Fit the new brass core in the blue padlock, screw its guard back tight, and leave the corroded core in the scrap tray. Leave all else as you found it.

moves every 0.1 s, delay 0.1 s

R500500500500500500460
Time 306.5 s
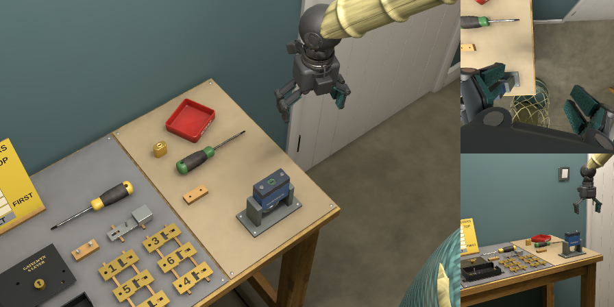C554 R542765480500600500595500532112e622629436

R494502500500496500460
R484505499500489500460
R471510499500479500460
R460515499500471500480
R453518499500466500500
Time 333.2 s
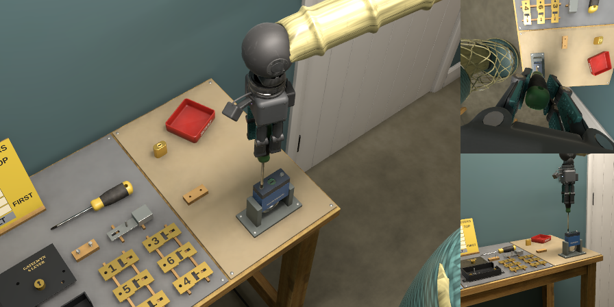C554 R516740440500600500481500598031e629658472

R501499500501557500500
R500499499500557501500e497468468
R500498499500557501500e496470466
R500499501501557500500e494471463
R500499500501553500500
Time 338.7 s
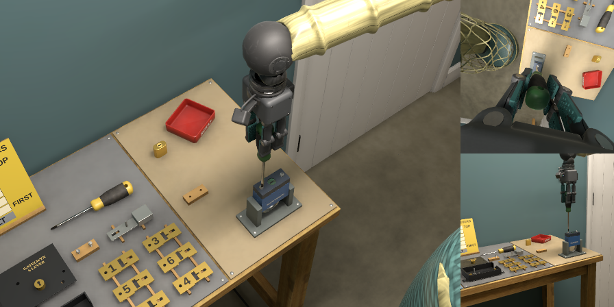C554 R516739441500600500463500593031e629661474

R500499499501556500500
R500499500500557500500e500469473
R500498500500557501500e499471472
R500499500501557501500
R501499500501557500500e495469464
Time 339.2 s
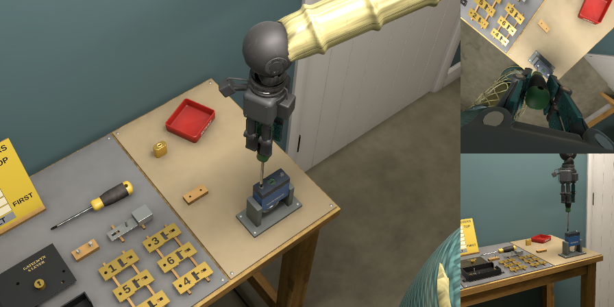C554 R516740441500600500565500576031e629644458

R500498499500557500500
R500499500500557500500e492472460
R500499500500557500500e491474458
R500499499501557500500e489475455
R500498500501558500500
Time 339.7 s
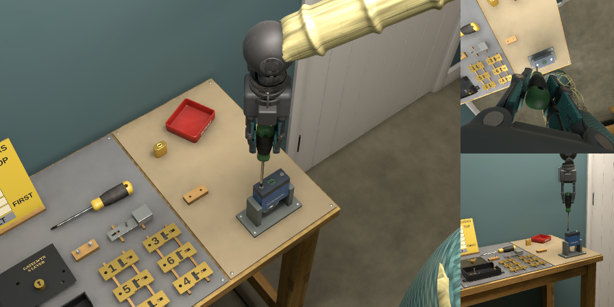C554 R516739440500600499599500488031e625632441

R500498500501557500500e485480451
R500499500501547501500
R500500500500526501500
R501500500500509500500
hold
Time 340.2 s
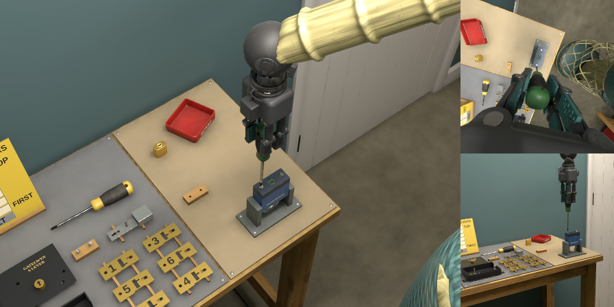C554 R516739440500600500561500421031e618622418

R500499500500500500500
hold
hold
R500505500
R500510500500496500500
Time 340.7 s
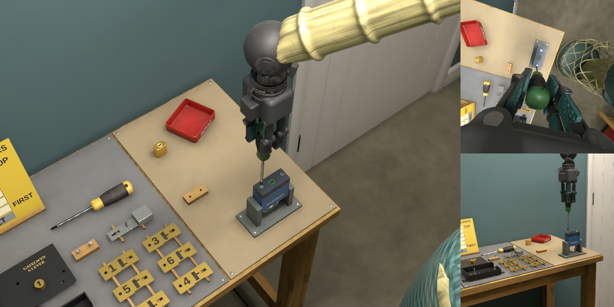C554 R516739440500600500561500421031e618622418

R500508500500476500500e505509525
R501503501500454499500e514515544
R501502502499444500500
R501502502498442500500e516524553
R500503500499441500500e513528552
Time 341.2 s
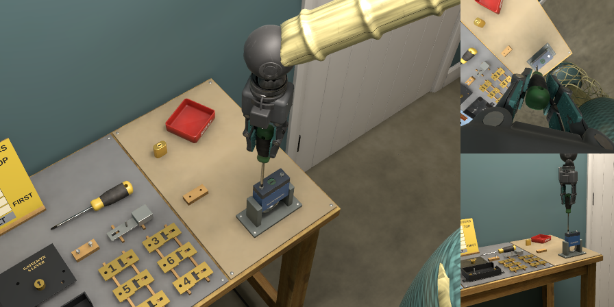C554 R516741441500600500597500477031e622628433

R499503500499441500500e511531549
R499503500499441500500e509533547
R499503500498442500500
R500503500498442500500e506536541
R500504499498441500500
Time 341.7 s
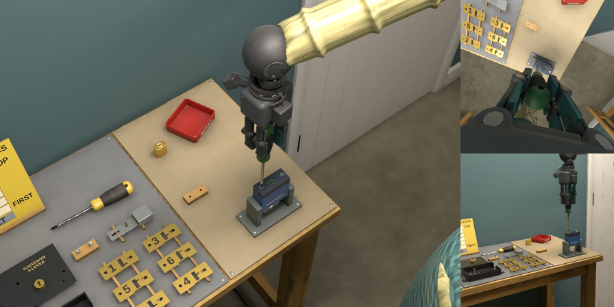C554 R516741441500600501564499577031e627642456

R500504500498442499500e503537536
R500504500498444499500e501537533
R500504500498445499500e501536529
R500504499498444499500e500535526
R500504499498444499500e499534524
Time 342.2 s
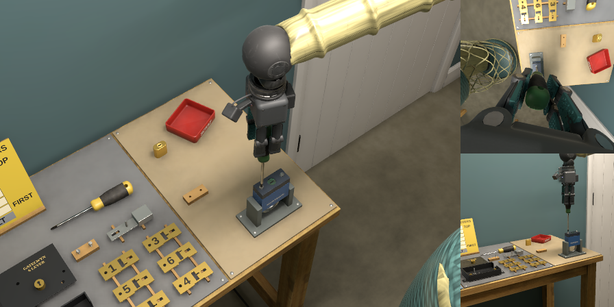C554 R516741441500600501453499588031e629663476

R500504499498444499500e498534522
R500504500498445499500e497533520
R500505500498446499500e497531517
R500505499498447499500e496530515
R501505499499447499500e496530514
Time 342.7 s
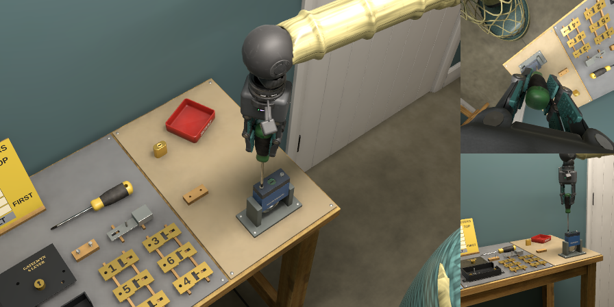C554 R516741441500600501401499515031e628676483

R501505499499447499500e496529513
R500505500498447499500e495529512
R500504500498451499500e495525509
R500499500499471499500e497514505
R500495499499495499500
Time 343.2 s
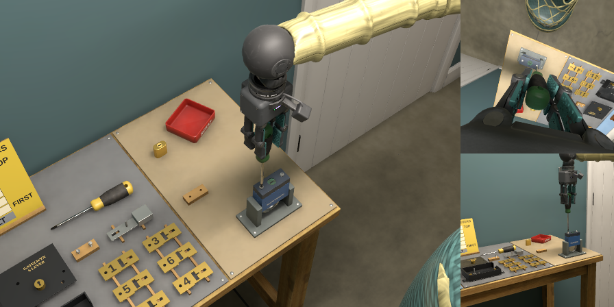C554 R516741441500600500428500430031e626689489

R500494499500523500500e502488496
R500497499501543500500e504479492
R501498500501551500500
R500499500500552500500e505475489
R500499500500553501500e505476489
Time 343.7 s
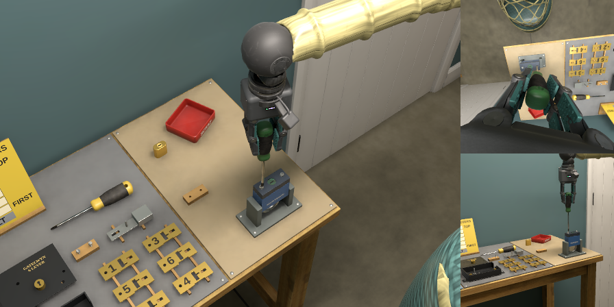C554 R516739441500600500400500495031e627679485

R500499500501553501500e504475487
R501499499501554500500
R500499499500555500500e503472484
R500499500500555500500
R500500501500554500500e502472481
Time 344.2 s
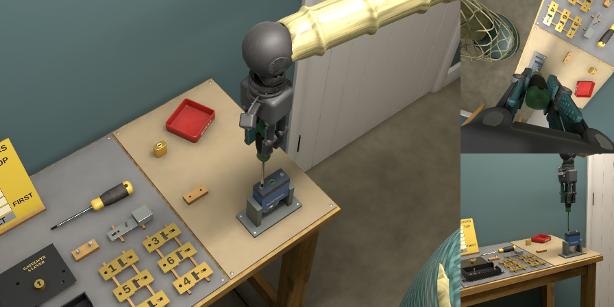C554 R516739441500600500436500577031e629667478

R500499500501555501500e501472479
R500498499501556500500
R500498499500557500500e499468472
R500499500500557501500e499470471
R501500500501557500500e497470467
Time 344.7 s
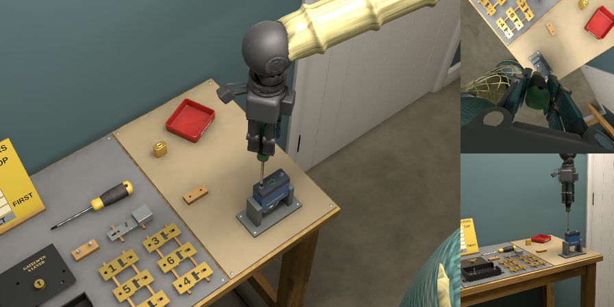C554 R516739441500600500547500588031e629647462

R501499500501557500500
R500498499500558500500e494470462
R499498499500557500500
R500499501501557500500e490473457
R500499500501557500500
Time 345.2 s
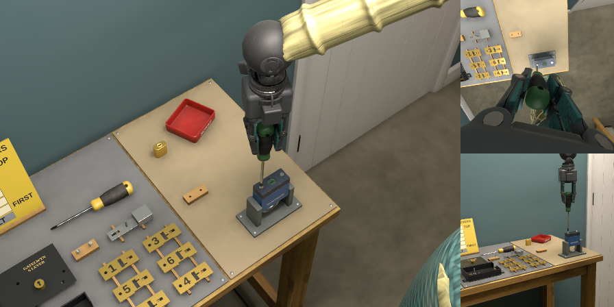C554 R516739441500600499600500509031e626634445

R500499499501557501500e487478453
R500499499501557501500
R501499500500547500500e487486459
R500499500500526500500
R500500501500510500500
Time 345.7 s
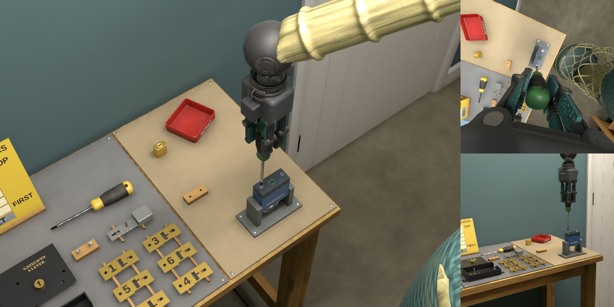C554 R516739440500600500564500423031e619623420

hold
hold
R500499499
hold
hold
R500502500
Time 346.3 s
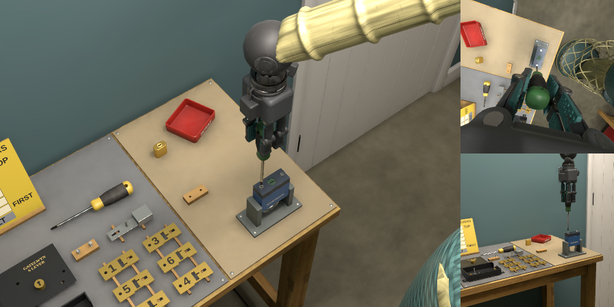C554 R516739440500600500560500420031e618622418

R501504500
R501506500
R500507500500496500500
R500505500500476500500e506508525
R500503501500454500500e514515544
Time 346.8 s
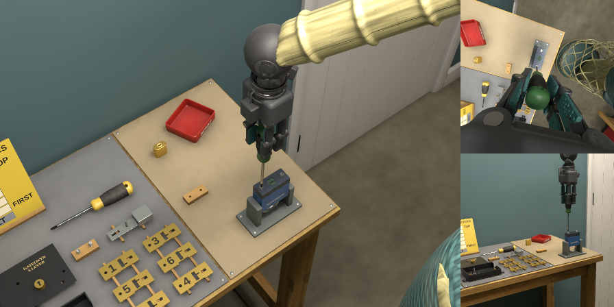C554 R516741441500600500562500422031e617623418

R500503502499444500500
R500503502498443500500e516524553
R499503500499442500500e514528553
R499504500499442500500
R499504500498442500500e510532547
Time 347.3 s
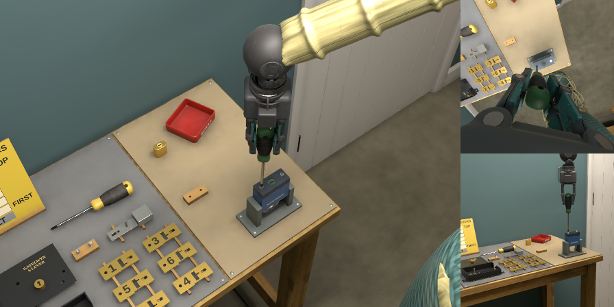C554 R516741441500600501600499509031e625633442

R500504500498443500500e509535546
R500504500498443500500e507536542
R500504500498442499500e505536539
R500505499498442499500e502536535
R500505499498443499500e501536532
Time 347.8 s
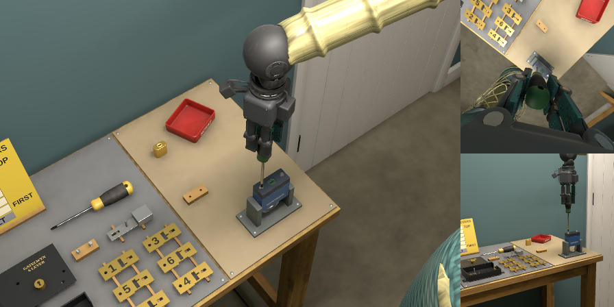C554 R516741441500600501538499592031e629649464

R500505499499444499500e500535529
R500505500499444499500e499535526
R500505500498444499500e498534523
R500505500499445499500e497533521
R500505499499445499500e496532519
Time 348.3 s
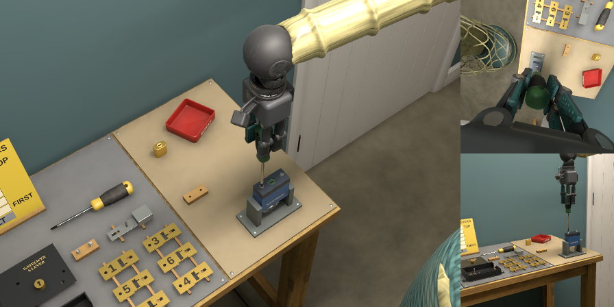C554 R516741441499600501430499571031e629669480

R500505500499445499500e496531517
R500505500499446499500e496530515
R500505500499447499500e495529514
R500505500499447499500e495529513
R500505500499448499500e495527511
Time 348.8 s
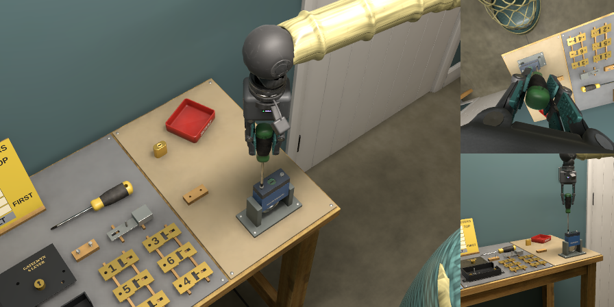C554 R516741441500600500403500477031e627684487

R500503500499456499500e496522508
R500498500500476500500
R500494500500496500500
R501494501500510500500
R502497501500522500500e504490497
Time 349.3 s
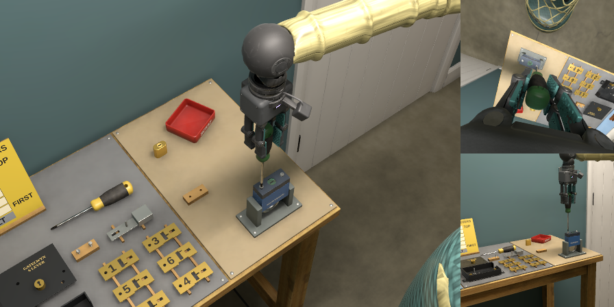C554 R516740441500600500424500434031e626688489

R503499502500535500500e506486496
R504499504500545500500e509480493
R505498504501551500500e510476491
R505498503501553500500e510475490
R505499503501553500500e510473488
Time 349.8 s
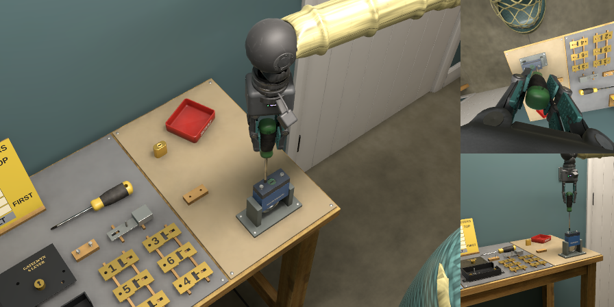C554 R518739443500600500400500499031e630679485

R505500503500554500500e509473486
R505499503500554501500e509473485
R505498504501554501500e508472484
R505498504501554500500e507471482
R505499503500554500500e506471480
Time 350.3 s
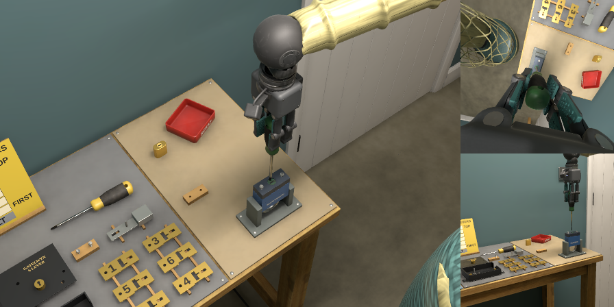C554 R521739445500600500457500590031e635661476

R505499503500554500500e505471478
R505498504500554500500e504471476
R505499504500554500500e503471473
R505499503501554500500e501471471
R505498503501553500500e499471469
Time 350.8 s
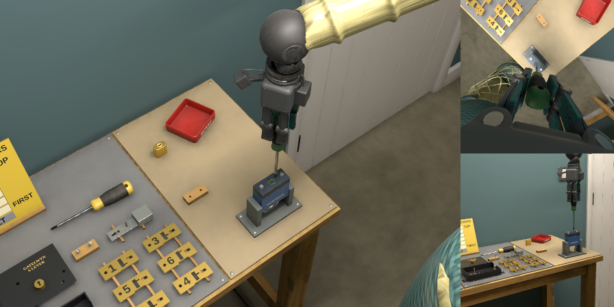C554 R523739447500600499547500588031e637648465

R504498504501553500500e498470467
R505499504500554500500e496472465
R505500503500554501500e494473463
R504499503501554501500e492474461
R503500502501553500500e488477459
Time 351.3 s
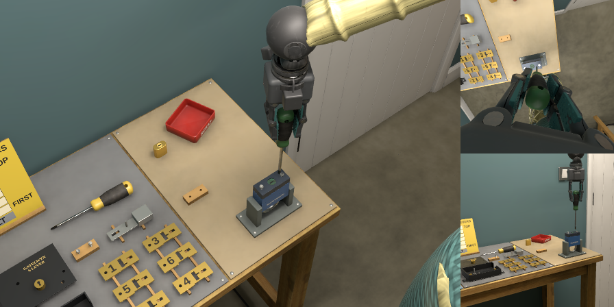C554 R526739449500600499600500505031e636632447

R502501501500552500500
R502502501500545500500e485484462
R501501501501533500500
R501501501500521500500
R500500500500510500500
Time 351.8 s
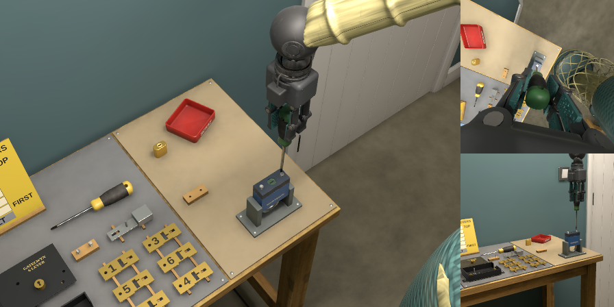C554 R527740449500600500565500424031e628622424

R500500500
hold
hold
R501502499
R502504499e501501504
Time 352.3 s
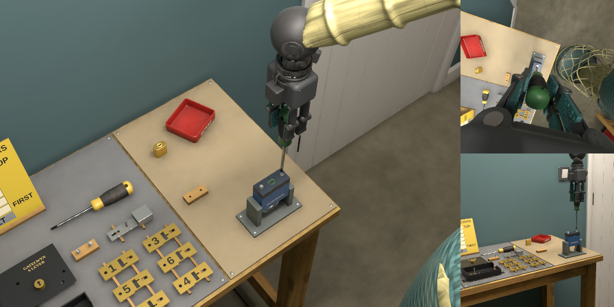C554 R527740449500600500561500421031e628621423

R501506499
R500507499500496500500
R500506500500476500500
R500503501500454500500e517517542
R500503502499443500500
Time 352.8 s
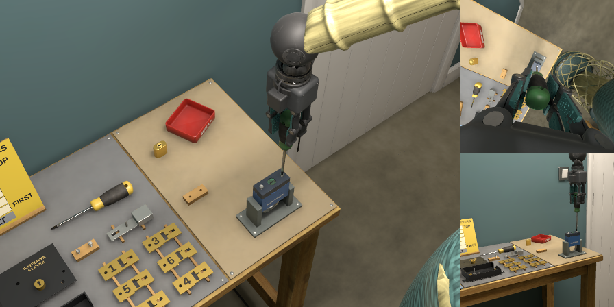C554 R527742449500600501579500439031e628623427

R500503502498442500500e519529554
R499504500498442500500
R499504499498441500500e513533548
R499504500498441500500e512535546
R500504500498442500500e510536543
